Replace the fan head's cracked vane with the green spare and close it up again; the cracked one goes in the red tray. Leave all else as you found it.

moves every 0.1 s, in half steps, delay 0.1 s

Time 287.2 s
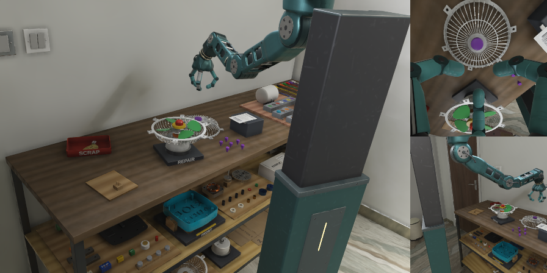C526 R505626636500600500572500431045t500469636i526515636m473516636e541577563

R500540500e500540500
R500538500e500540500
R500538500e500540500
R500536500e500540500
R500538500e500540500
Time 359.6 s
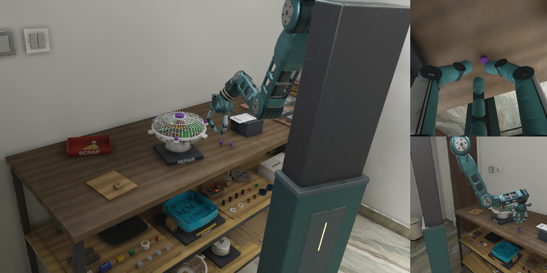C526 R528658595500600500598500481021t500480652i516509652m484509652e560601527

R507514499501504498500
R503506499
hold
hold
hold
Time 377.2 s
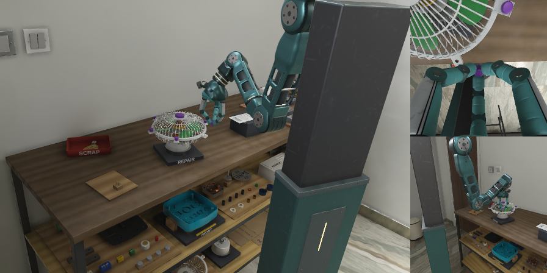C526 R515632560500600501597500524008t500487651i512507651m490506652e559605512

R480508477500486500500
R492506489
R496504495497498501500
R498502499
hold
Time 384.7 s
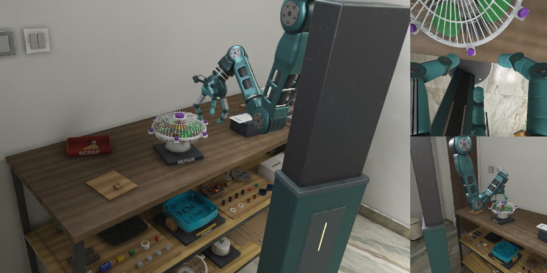C526 R514623555493599509593503537069t500457653i537521652m463521652e559606511

R508450488528500519500
R506460492521500515500
R502478496513500509500
R500494500
hold
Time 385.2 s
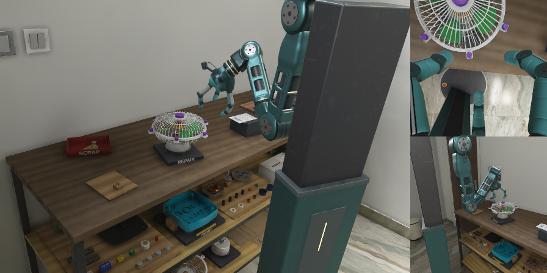C526 R515613553480594528592508538083t500450653i543525652m457525652e564607503

hold
hold
hold
hold
hold
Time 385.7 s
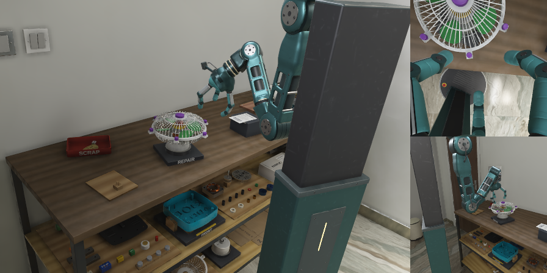C526 R515613553480594528592508538083t500450653i543525652m457525652e564607502

hold
hold
hold
hold
hold
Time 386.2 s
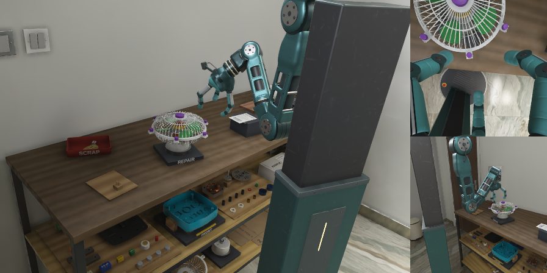C526 R515613553480594528592508538083t500450653i543525652m457525652e564607503

done
